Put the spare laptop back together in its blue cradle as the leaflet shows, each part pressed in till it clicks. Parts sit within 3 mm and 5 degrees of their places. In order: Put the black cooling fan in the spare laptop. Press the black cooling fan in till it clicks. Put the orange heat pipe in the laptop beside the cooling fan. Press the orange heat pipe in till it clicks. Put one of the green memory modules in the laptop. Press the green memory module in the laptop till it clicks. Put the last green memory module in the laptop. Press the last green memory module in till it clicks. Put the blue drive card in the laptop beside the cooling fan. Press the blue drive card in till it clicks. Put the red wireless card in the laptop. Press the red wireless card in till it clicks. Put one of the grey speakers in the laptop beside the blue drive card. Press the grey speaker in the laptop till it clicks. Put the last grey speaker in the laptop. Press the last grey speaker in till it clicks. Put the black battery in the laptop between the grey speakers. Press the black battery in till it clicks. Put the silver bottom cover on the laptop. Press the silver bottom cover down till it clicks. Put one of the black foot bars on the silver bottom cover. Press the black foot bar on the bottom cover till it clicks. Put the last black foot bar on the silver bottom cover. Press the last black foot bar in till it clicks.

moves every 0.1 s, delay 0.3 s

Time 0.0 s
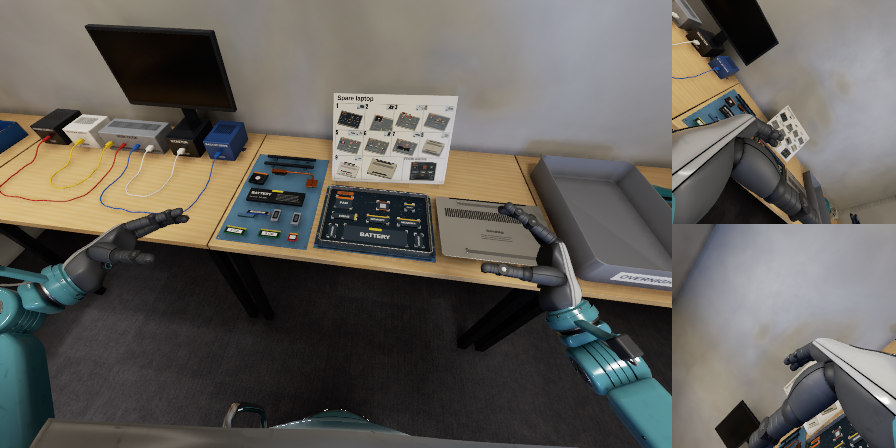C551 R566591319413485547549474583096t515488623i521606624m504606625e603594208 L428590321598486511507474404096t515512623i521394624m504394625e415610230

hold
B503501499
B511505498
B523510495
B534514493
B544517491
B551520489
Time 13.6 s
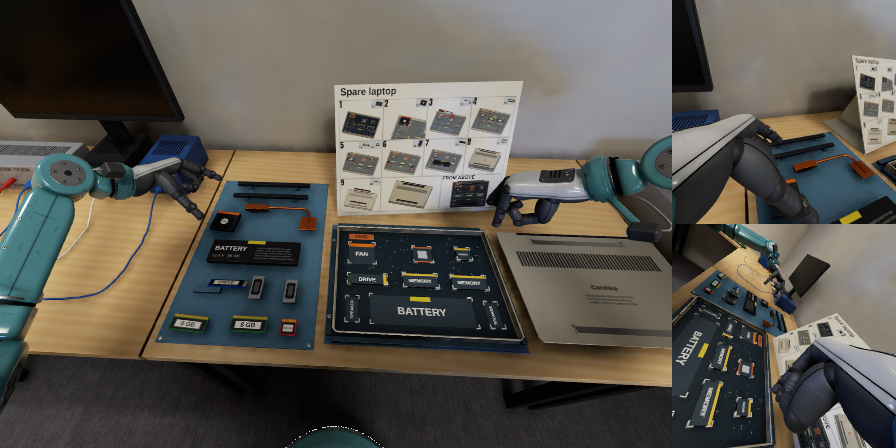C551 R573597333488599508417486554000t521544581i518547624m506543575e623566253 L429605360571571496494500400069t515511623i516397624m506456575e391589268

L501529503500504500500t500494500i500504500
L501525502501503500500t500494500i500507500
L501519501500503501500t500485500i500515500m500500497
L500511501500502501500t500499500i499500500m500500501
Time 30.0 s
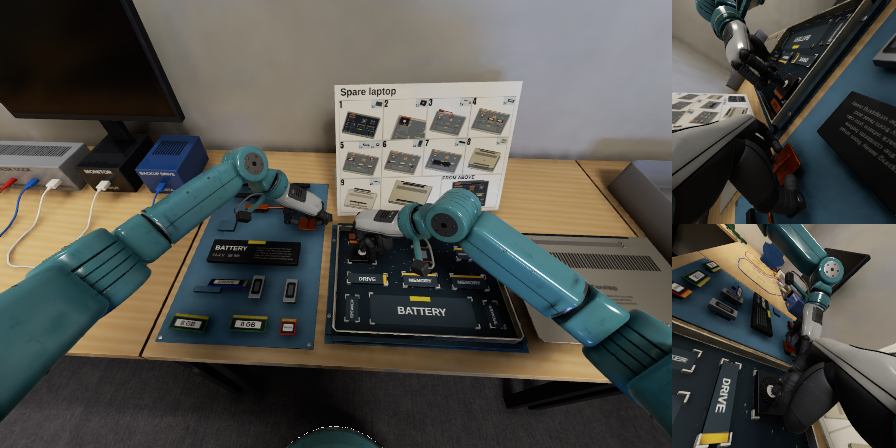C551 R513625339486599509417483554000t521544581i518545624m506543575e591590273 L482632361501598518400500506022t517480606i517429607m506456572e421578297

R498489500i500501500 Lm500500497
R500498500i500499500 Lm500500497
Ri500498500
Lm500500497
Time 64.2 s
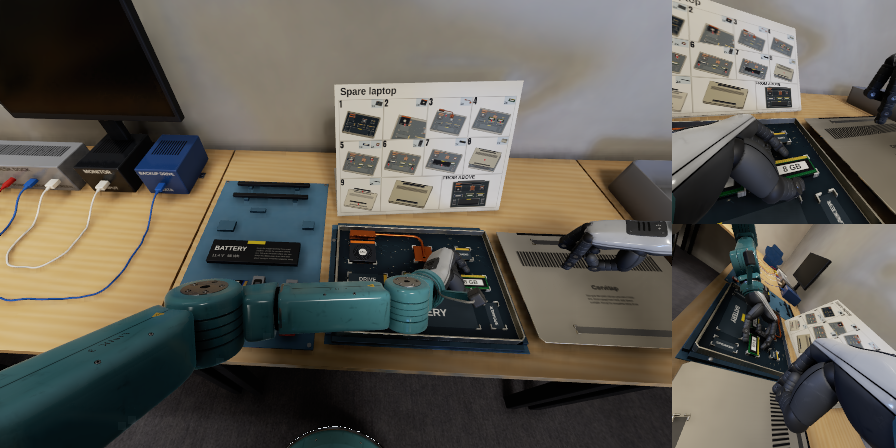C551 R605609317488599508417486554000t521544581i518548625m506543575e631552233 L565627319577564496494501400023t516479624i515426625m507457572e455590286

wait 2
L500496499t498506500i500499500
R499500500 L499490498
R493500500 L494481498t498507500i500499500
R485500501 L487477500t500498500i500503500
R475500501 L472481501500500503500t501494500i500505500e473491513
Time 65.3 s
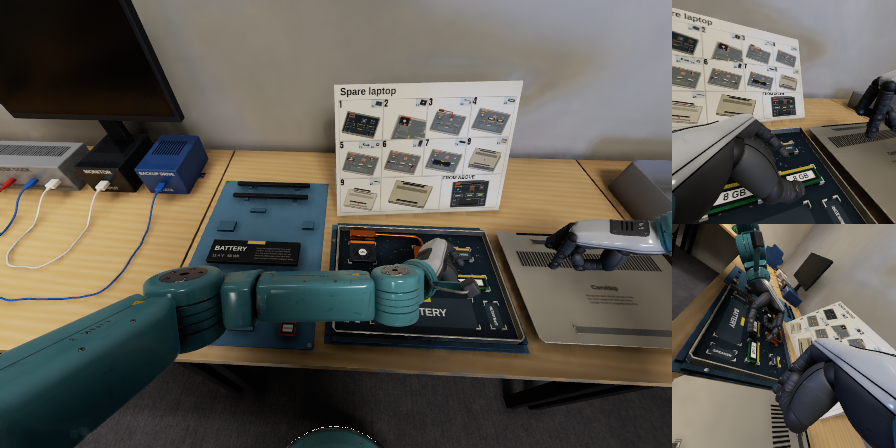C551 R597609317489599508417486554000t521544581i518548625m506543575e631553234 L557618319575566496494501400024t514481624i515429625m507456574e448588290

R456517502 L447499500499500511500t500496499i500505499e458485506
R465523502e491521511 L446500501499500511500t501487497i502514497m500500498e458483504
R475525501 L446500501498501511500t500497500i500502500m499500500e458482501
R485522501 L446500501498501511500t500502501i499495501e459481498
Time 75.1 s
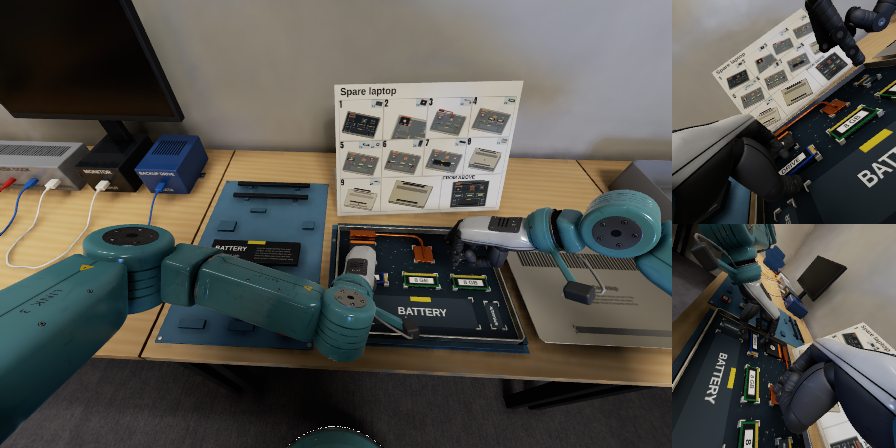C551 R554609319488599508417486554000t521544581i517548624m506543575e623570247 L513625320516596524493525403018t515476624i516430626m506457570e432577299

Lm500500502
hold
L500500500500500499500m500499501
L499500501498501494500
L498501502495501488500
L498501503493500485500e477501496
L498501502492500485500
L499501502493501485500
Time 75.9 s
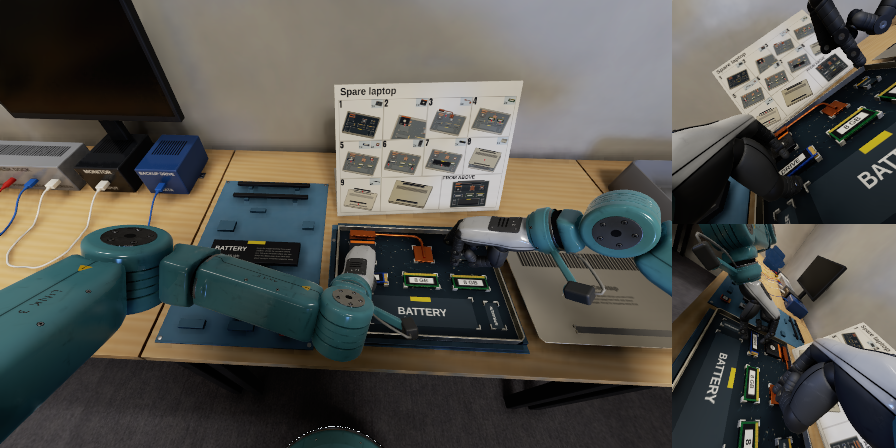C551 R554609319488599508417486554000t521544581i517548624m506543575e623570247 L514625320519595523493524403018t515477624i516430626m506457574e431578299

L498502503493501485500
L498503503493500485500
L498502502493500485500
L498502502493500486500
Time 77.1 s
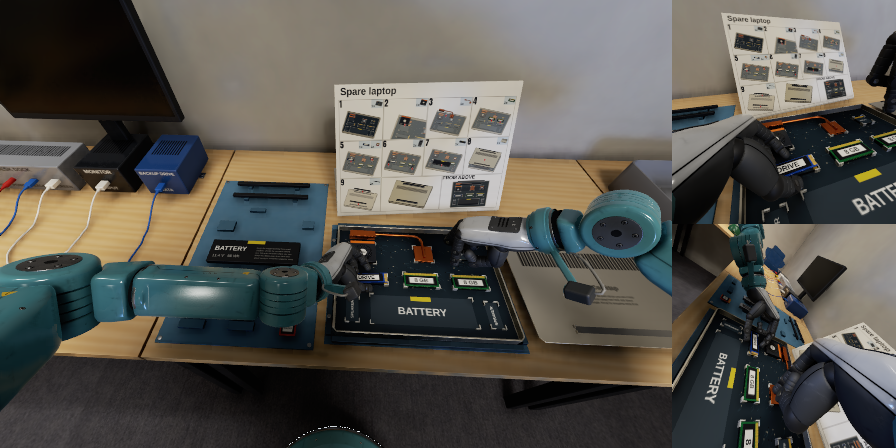C551 R554609319488599508417486554000t521544581i517548624m506543575e623570247 L514626321564577500499501400018t515477624i516430626m506456574e410581291

Li500506500
Lt500496500i500504500
Lt500496500i500504500
Li499500500
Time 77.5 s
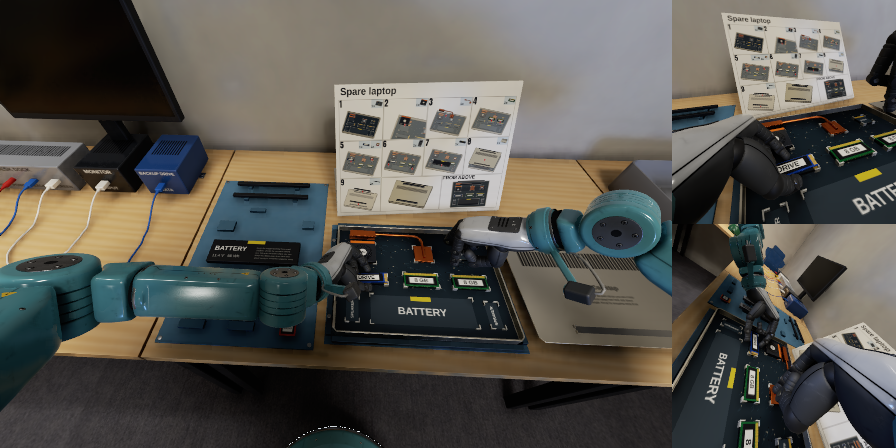C551 R554609319488599508417486554000t521544581i517548624m506543575e623570247 L514626321564577500499501400013t515473624i516434625m506456574e410581291

Lt500496499i501506499
Lt501491497i502512496m500500497
Lt501486495i503517494
Lm500500497
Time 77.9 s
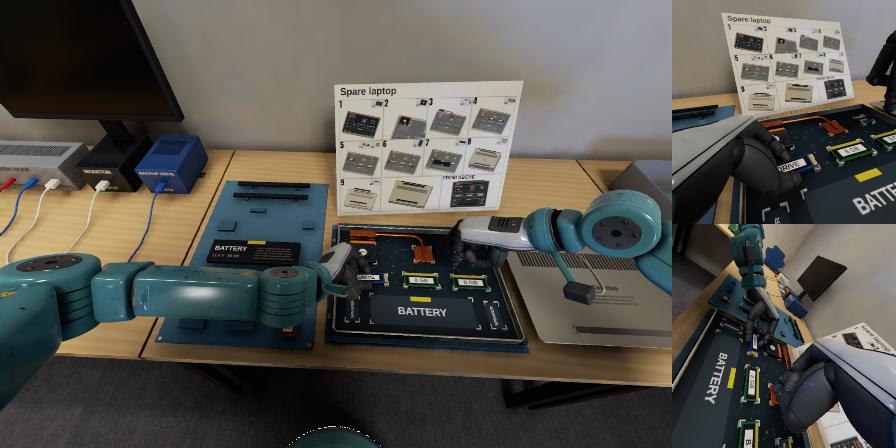C551 R554609319488599508417486554000t521544581i517548624m506543575e623570247 L514626321564577500499501400009t516471625i515436626m506456574e410581291

Lt501485495i502515495m500500497
Lm500500497
Lm500500497
hold
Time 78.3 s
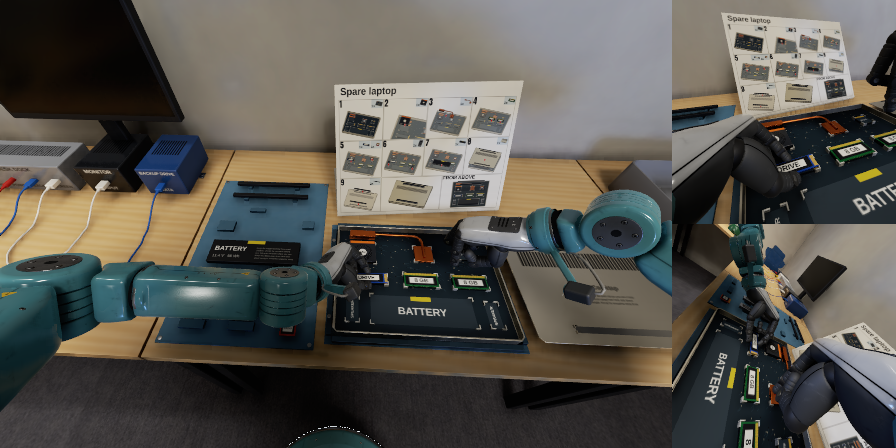C551 R554609319488599508417486554000t521544581i517548624m506543575e623570247 L514627321564577500499501400008t515470624i516439625m506456571e410581291

Lt501485496m500500497
L500499500500501500500
L500497501500503499500
L500498501501503499500m500500497
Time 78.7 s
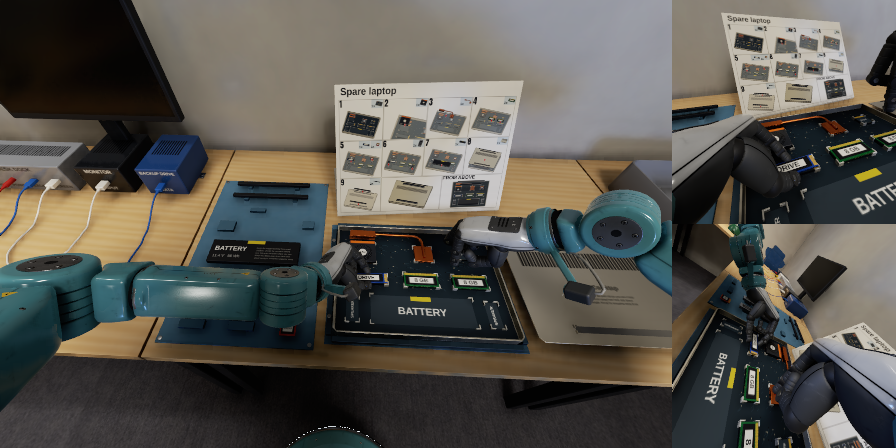C551 R554609319488599508417486554000t521544581i517548624m506543575e623570247 L514626321564577500499501400007t515470624i515438625m507456568e410581291

L499501501501502500500
L500504500
L500503500
L500502500t500492498i501508498
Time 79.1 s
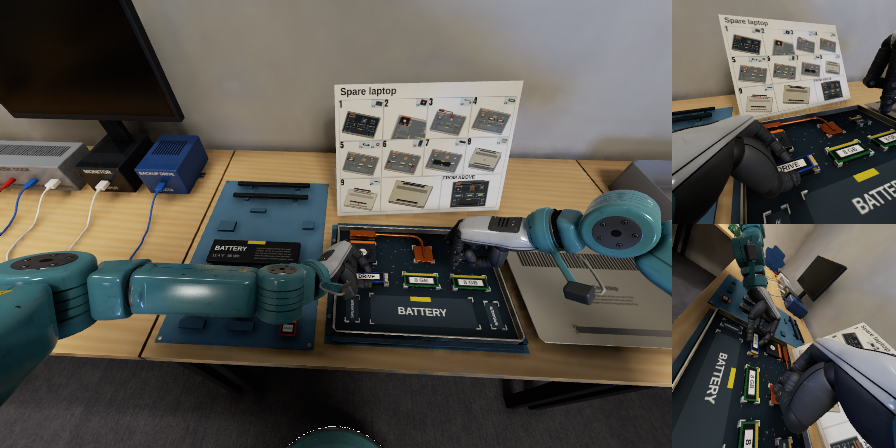C551 R554609319488599508417486554000t521544581i517548624m506543575e623570247 L514626321565576499495502400008t515470624i515438625m507456564e409580291

Lt499500500i500501500
Lt500501500i500499500
Lt500502500i500499500
Lt500502500i500498500
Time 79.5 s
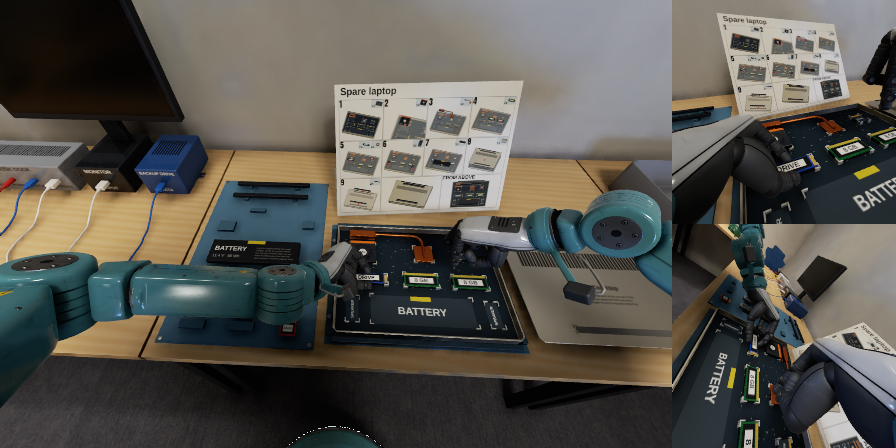C551 R554609319488599508417486554000t521544581i517548624m506543575e623570247 L514627321564577498495502400008t515470624i515438625m507456563e409581291

Lt499503500i500498500
Lt499506500i500495500m500500502
Lt499507500m500501507
Lm500501509
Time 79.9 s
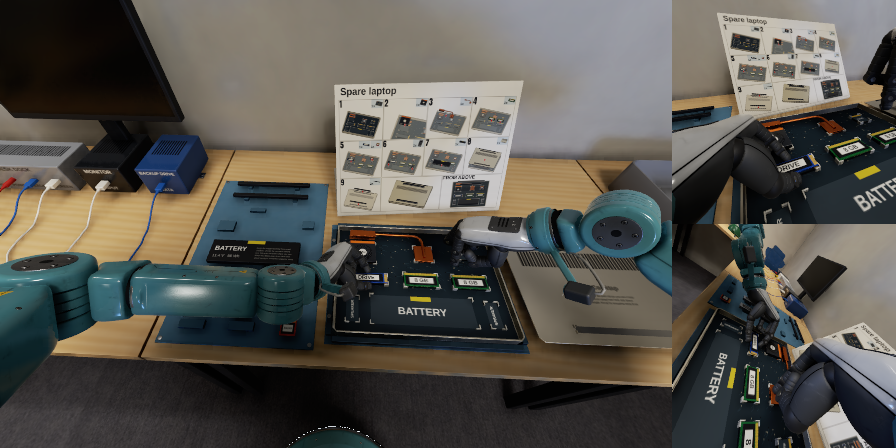C551 R554609319488599508417486554000t521544581i517548624m506543575e623570247 L513627321564577498495502400011t516472624i515435626m507456563e409581291

Lt499505501
Lm500500502
Lt498503501m500500502
Lt498502500
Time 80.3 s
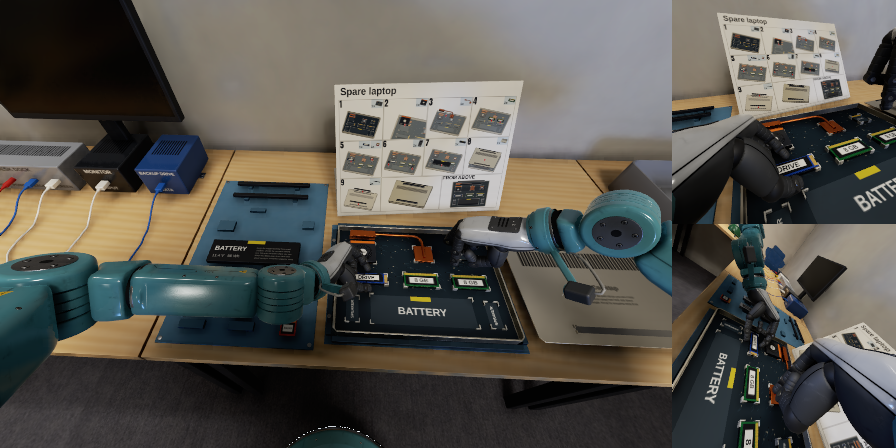C551 R554609319488599508417486554000t521544581i517548624m506543575e623570247 L513627321564577498495502400018t516477624i515431626m507457571e409580291

hold
Lm499499501
Lt498501500
hold
Lt497500500m500500501
hold
L500498499t497502500i500498500
L500494498
R496500500 L497486497500500499500
R488500500 L492478495t501500500
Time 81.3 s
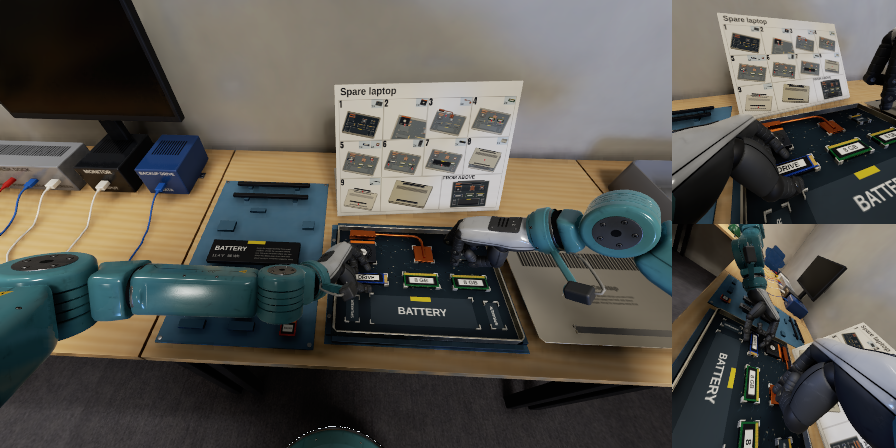C551 R554609319488599508417486554000t521544581i517548624m506543575e623570247 L514627321564577498495502400019t516478624i515430626m506457574e409580291

R478500501 L481479489500500497500t502502500i500497500e477488495
R469500502 L468486480499500495500
R461500502 L457493474499500494500
R453501502 L453498472499501494500
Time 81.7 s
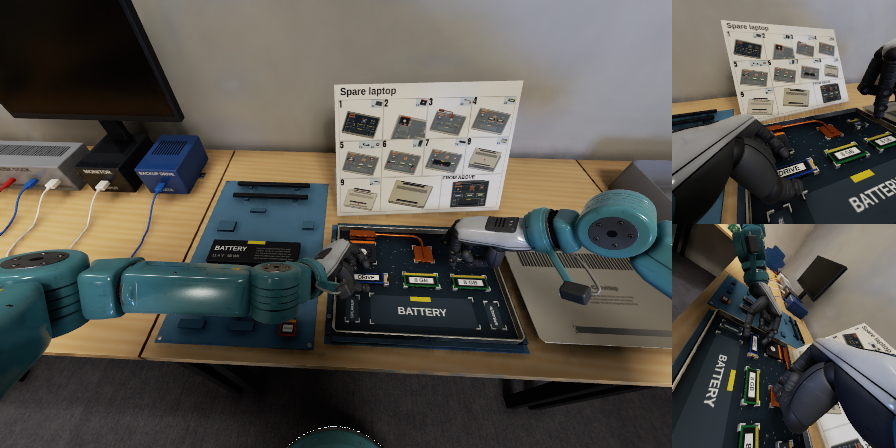C551 R552609319488599508417486554000t521544581i517548624m506543575e622571248 L512621320565576498495502400022t513480624i515429626m506457574e407579291

R450506502 L452501471499501494500e451486457
R452513502 L453502470499501494500e455481454
R459521502 L456505473499500494500e462480454
R469525501 L462509477499500494500
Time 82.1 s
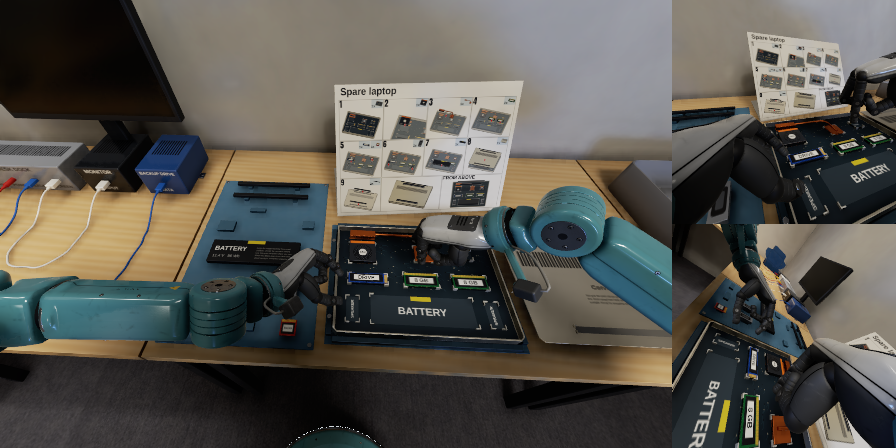C551 R536609320488599507417486554000t521544581i517548624m506543575e614579257 L496617310570571497495501400025t515481624i515426626m506457574e389575280

R480525501 L473514483499501495500
R488520501 L486517491499501496500
R494513500 L495514497
R498506500 L499507500500500499500
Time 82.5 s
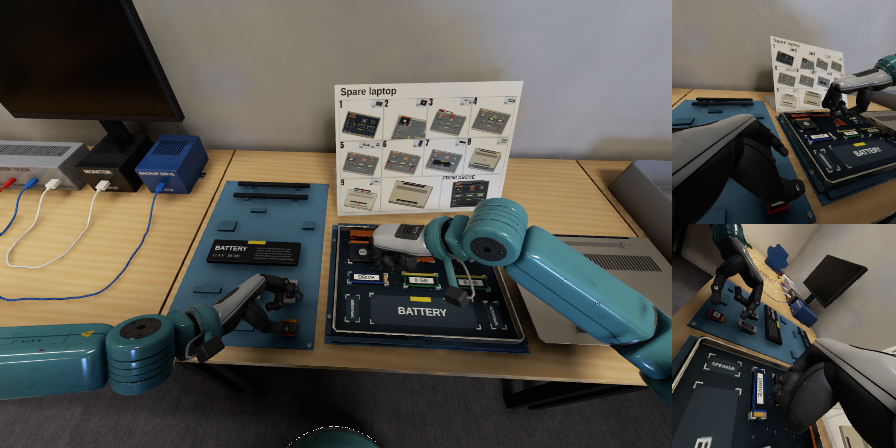C551 R519617321489599507417486554000t521544581i517548624m506543575e601588264 L478619299576565497495501400025t515481624i515426626m506457574e372567261

hold
hold
hold
R501507500 L501507500
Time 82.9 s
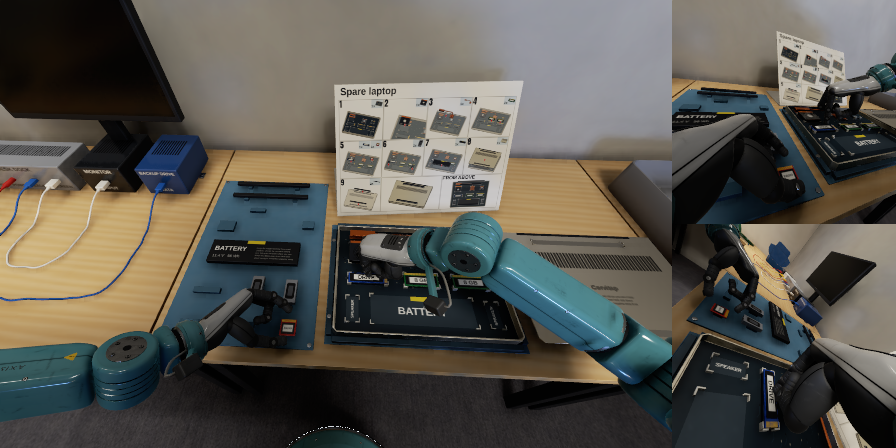C551 R515623321488599507417486554000t521544581i517548624m506543575e598591264 L474624297579562495494500400025t515481624i515426626m506457574e371568256

R501514499 L501513500
R502518498 L501514500
R503520497 L500509500
R504521497 L500505500
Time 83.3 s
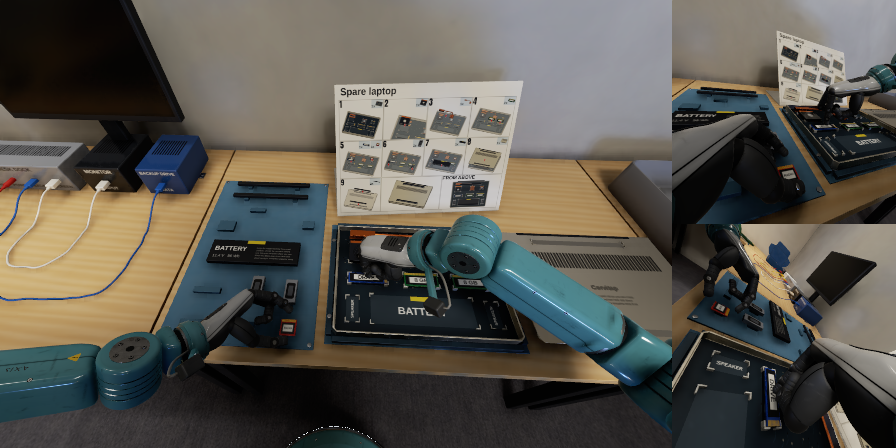C551 R515625322488599508417486554000t521544581i517548624m506543575e598591263 L474626297579562495494500400025t515481624i515426626m506457574e371569256

hold
hold
Lt500496500i500504500
Ri499504501 Lt500494500i500506500
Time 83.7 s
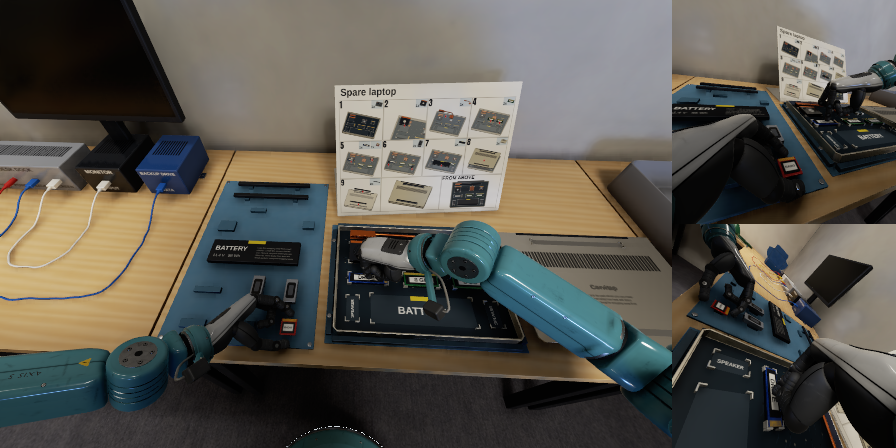C551 R515625322486599510418483554000t521544581i518545624m506543575e598592262 L474629297579562495494500400025t515481624i515426626m506457574e372571256

Li500506500
Ri499503501 Lt500495500i500506500
Lt500496500i500506500
Ri499503501 Lt500496500i500506500
Lt500496499i500506498m500500499
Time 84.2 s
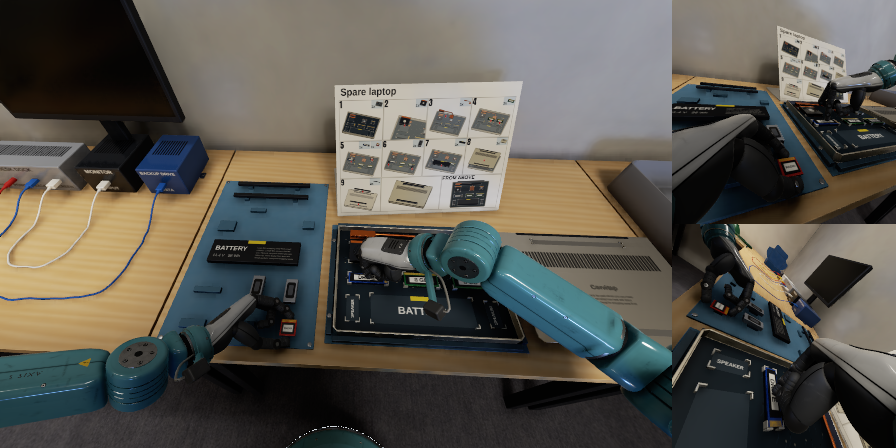C551 R515625322486599510418483554000t521544581i518546624m506543575e599592262 L474629297579562496494500400018t515477624i516431626m506457574e372571256

Lt501489497i501511496m500500497
R504517497 Lt501484495i502516494
R503502498i499504501 Li502514496m500500497
R501487499i499504501 Lt501484496i502515496m500500497
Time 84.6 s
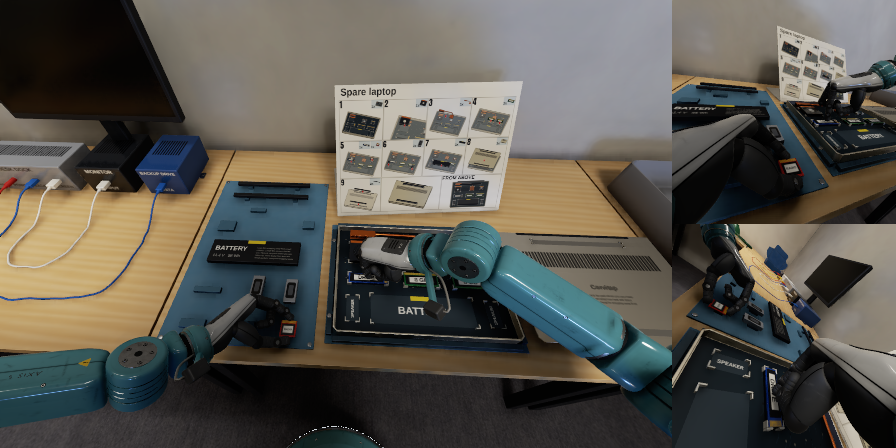C551 R515625322486599510418483554000t521544581i518546624m506543575e599592262 L474629297579562496494500400015t515475625i515434626m506457574e372571256

R499485501 Lm500500497
R498490500i500498500 Lm500500497
R499498500
Ri501496499 Lm500500497
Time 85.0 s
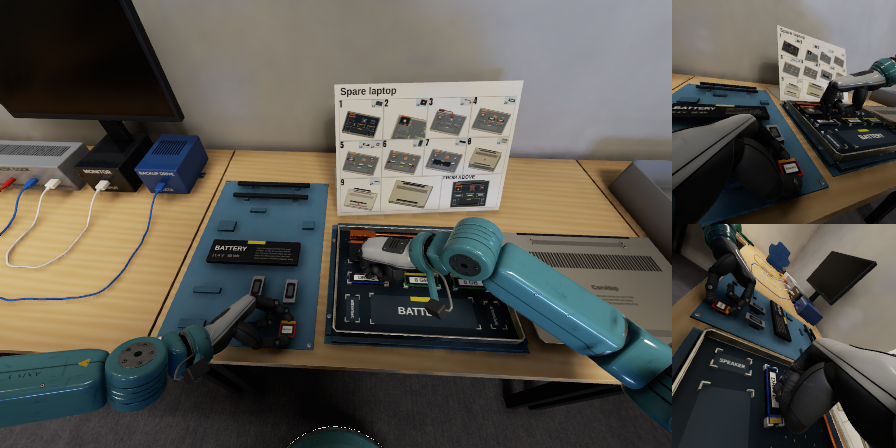C551 R516623321488599507417486554000t521544581i517550625m506543575e599591263 L474629297579562495494500400014t515474624i515435625m506456571e372571255

R501498500i500499500 L500500500
R503490500 L500497500m500500497
R508481501 L500493501
R522479503 L500486507m500499498
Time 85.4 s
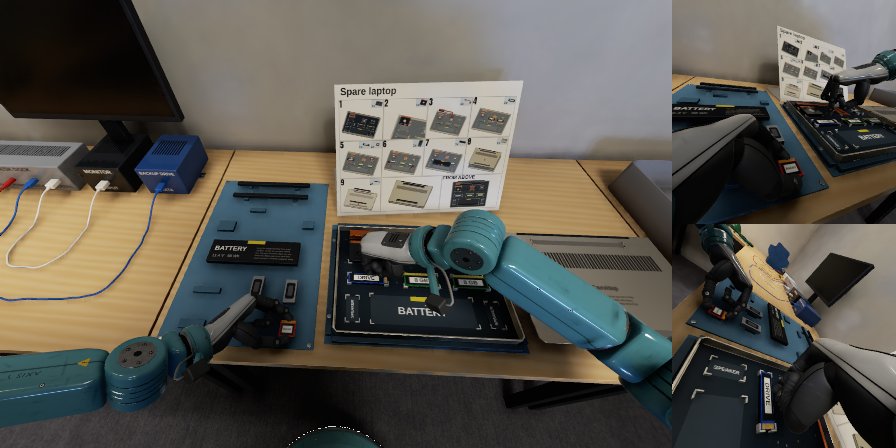C551 R515621321488599508417486554000t521544581i517548625m506543575e598590264 L474629297579562496494500400014t515474624i515435625m506456567e372571255

R537484505 L501480513
R547490506 L502472519
R551495506 L501467523
R552498506 L501466524e498479516
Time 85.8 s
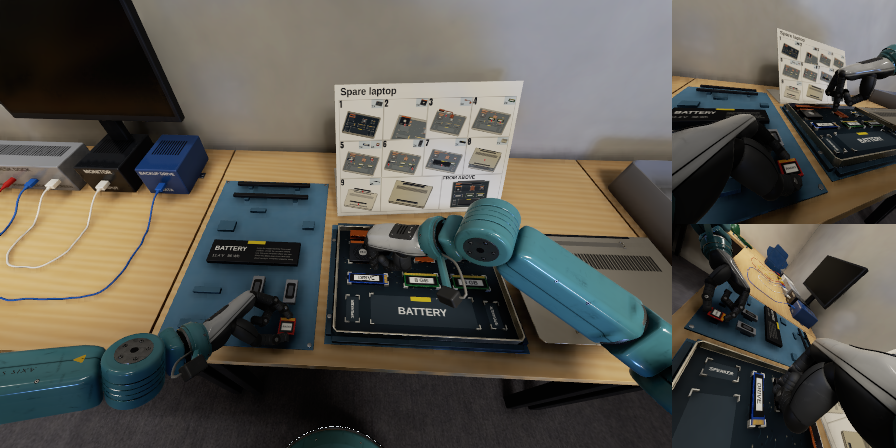C551 R520615322488599508417486554000t521544581i517547624m506543575e602587265 L474626298579562496494500400014t515474624i515435625m506456564e371569256

R552498507 L501470521e499481515
R553499507 L501477516e500486511
R553499506 L501484511e500491506
R553498506 L500492506e500495503
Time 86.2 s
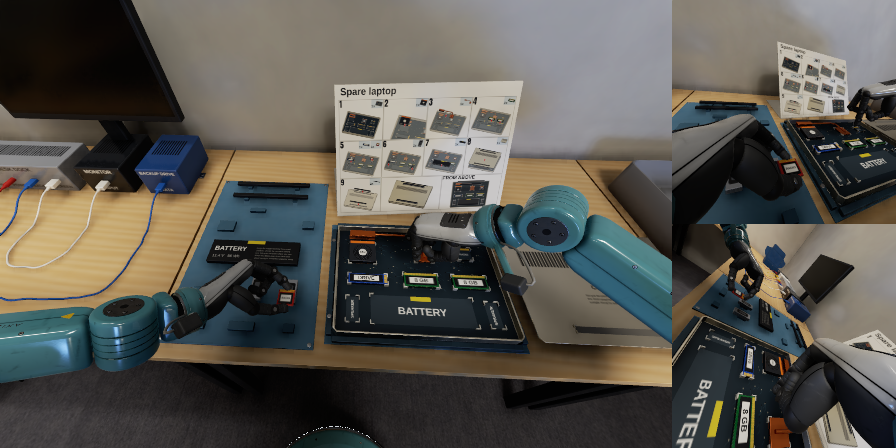C551 R540611324488599508417486554000t521544581i517547624m506543575e614578257 L475613307579562495494500400014t515474624i515435625m506455564e370562262

R553498506
R553499507
R553498507
R552498506
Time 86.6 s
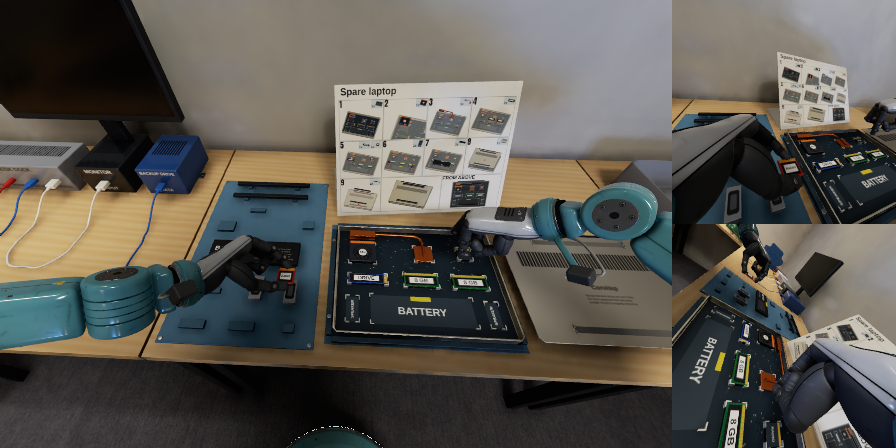C551 R562611327488599508417486554000t521544581i517547624m506543575e623570249 L475606312579562495494500400014t515474624i515435625m506455564e370557265

R551499506
R547499506
R542498505
R532499504
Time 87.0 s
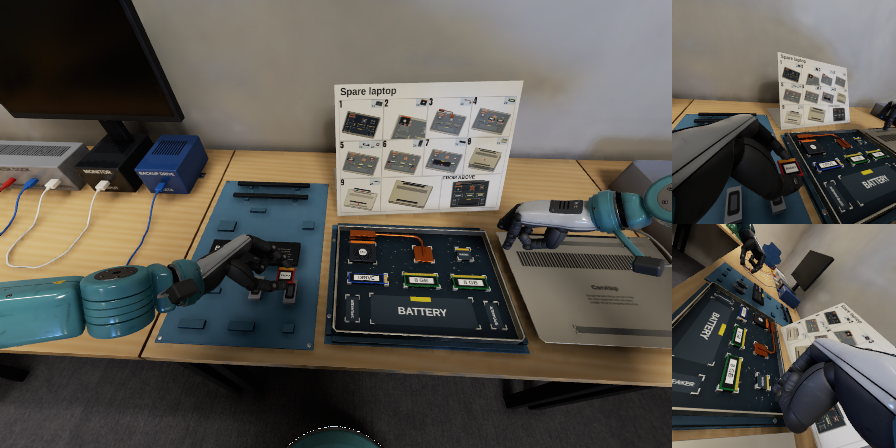C551 R585609329488599508417486554000t521544581i517547624m506543575e626565245 L475606312579562495494500400014t515474624i515435625m506455564e370557265

R523499503
R512500501
hold
hold
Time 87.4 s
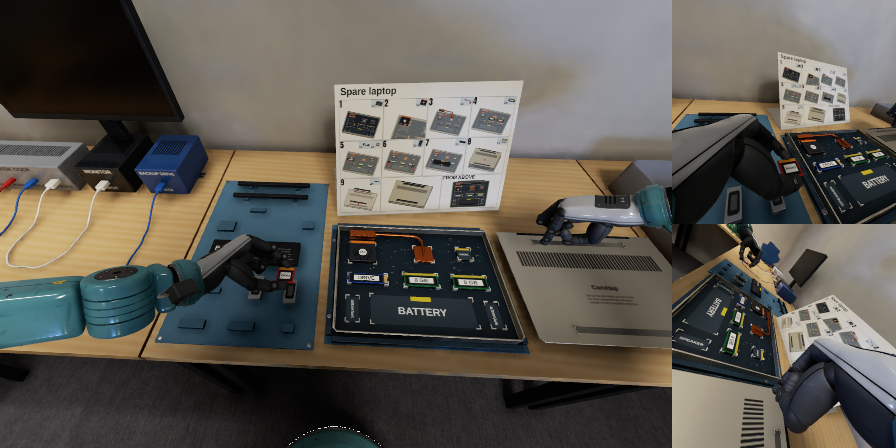C551 R602609331488599508417485554000t521544581i517547624m506543575e626564246 L475606312579562496494500400014t515474624i515435625m506455564e370557265

hold
hold
L502501503t500484496i503516495m500499499
L506503507
L511506512
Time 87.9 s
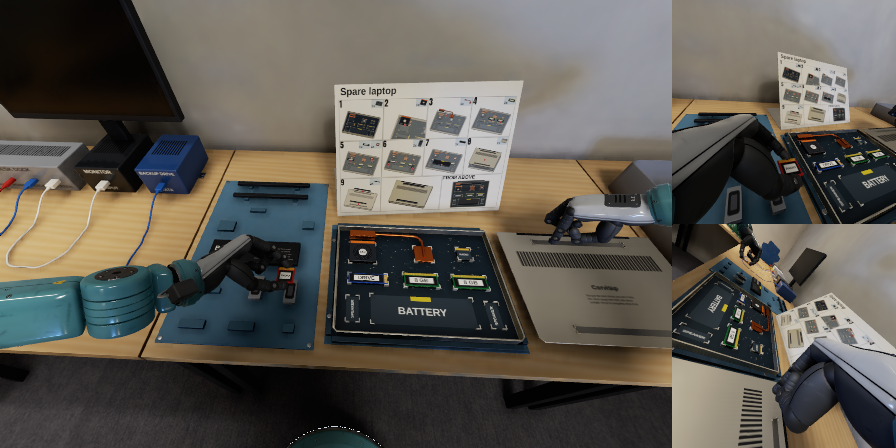C551 R605609331488599508417486554000t521544581i517547624m506543575e625564247 L475606312579562495494500400014t515474624i515435625m506455564e370557265

L515508516
L520509521
L526509525
L532509527
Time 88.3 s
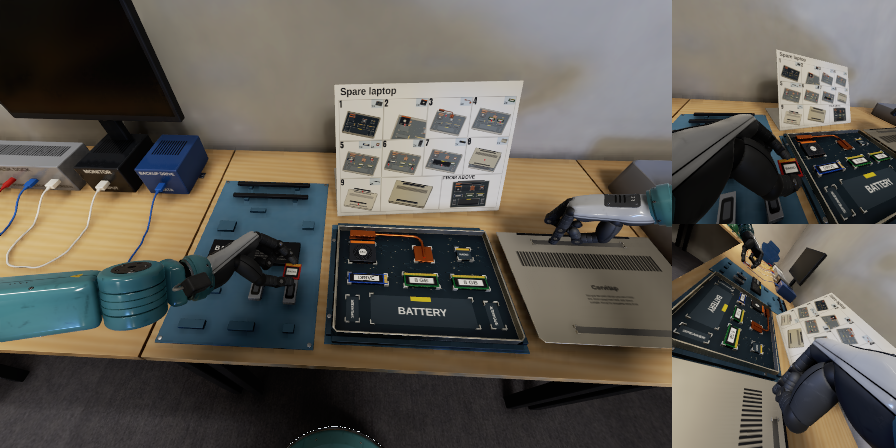C551 R605609331488599508417486554000t521544581i517547624m506543575e625564247 L478608315579562495494500400014t514474624i516435625m506454563e372559268

L537509528
L543508528501500500500
L549506527
L553504525
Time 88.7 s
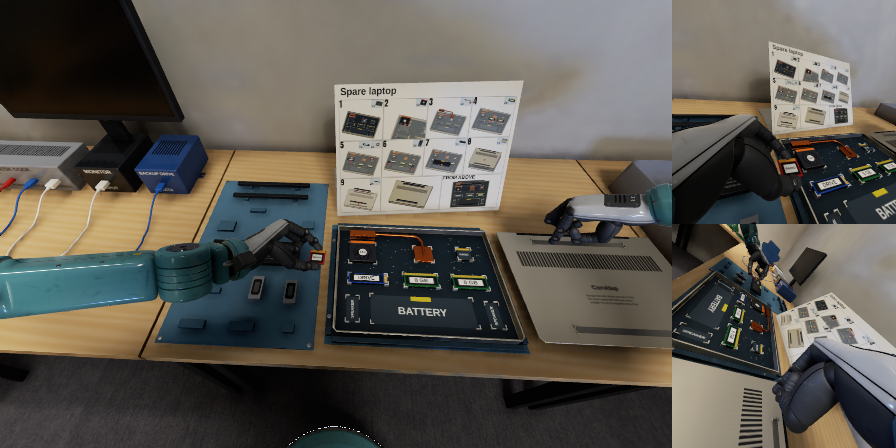C551 R605609331488599508417486554000t521544581i517547624m506543575e626564247 L490611326579562495494500400014t514474624i516435625m506454563e382565279

L557502522
L560499518501499500500
L561496514t503484496
L561494509
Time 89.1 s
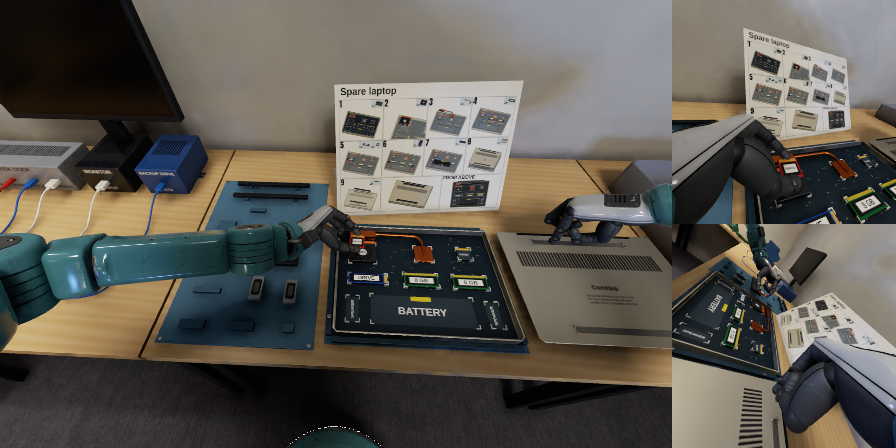C551 R605609331488599508417486554000t521544581i517547624m506543575e625564247 L511614337579561495493501400014t514474624i516435625m506454563e401572291

L559493504
L556492499
L552490496
L547491493
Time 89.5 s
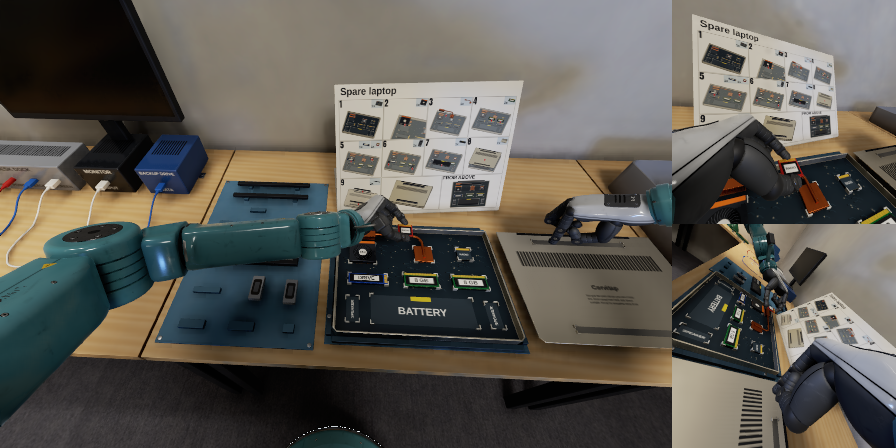C551 R605609331488599508417486554000t521544581i517547624m506543575e625564247 L537612342579561496494501400014t515474624i516435625m506454563e425576299

L540491492
L533492492
L526493492
L519495494
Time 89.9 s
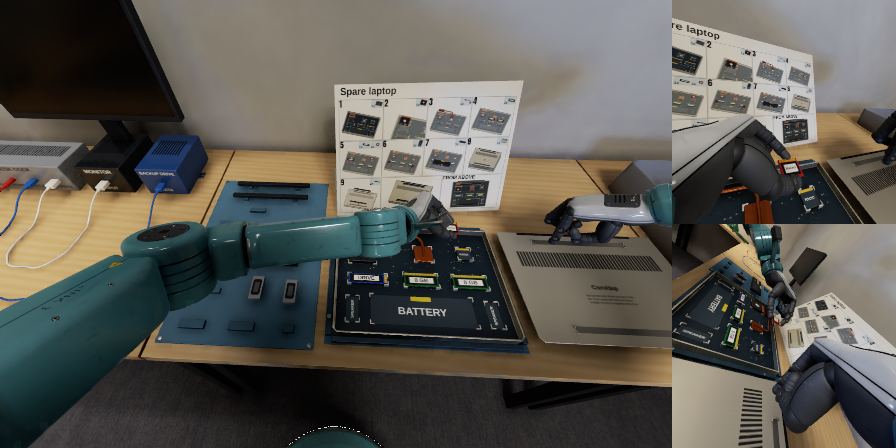C551 R605609331488599508417486554000t521544581i517547624m506543575e625564247 L558609339579562496494501400014t515474624i516435625m506454563e446576299

L510497496501500500500
L504499499
hold
hold
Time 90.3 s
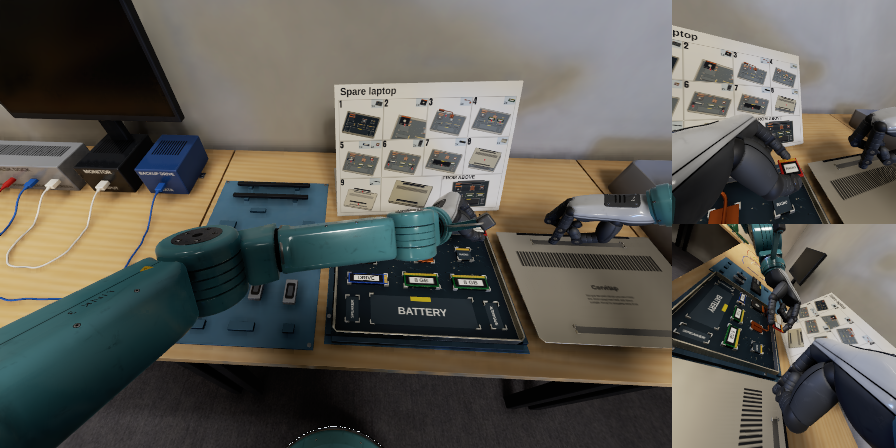C551 R605609331488599508417486554000t521544581i517547624m506543575e625564247 L568606337579562496494502400014t515474624i516435625m506454563e457576297

hold
L499506500
L499513499
L500522500e502507495
L501526500e504508493
